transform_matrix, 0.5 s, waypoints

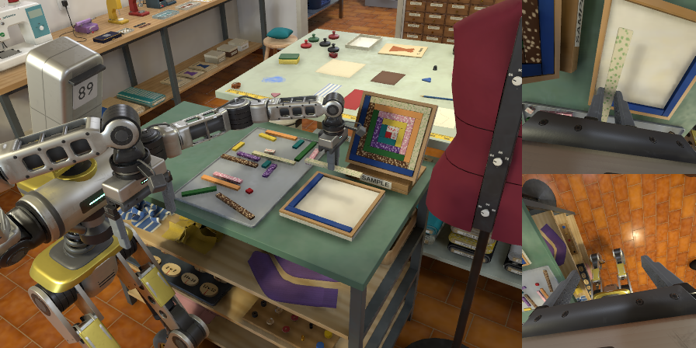R 395 -86 369, 0 0 -100, 0 -100 0, 110. L 424 625 98, 0 0 -100, 0 -100 0, 18. Base. Camera 995 -502 927, -50 66 -56, 82 56 -8
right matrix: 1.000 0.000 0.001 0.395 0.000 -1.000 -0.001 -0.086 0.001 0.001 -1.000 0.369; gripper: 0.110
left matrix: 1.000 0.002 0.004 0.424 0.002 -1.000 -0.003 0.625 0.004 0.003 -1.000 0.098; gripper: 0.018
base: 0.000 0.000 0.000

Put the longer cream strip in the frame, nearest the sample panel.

right matrix: 1.000 0.000 0.000 0.394 0.000 -1.000 0.000 -0.086 0.000 0.000 -1.000 0.369
left matrix: 1.000 0.002 0.002 0.424 0.002 -1.000 -0.002 0.625 0.002 0.002 -1.000 0.098; gripper: 0.000
base: 0.055 0.000 0.001
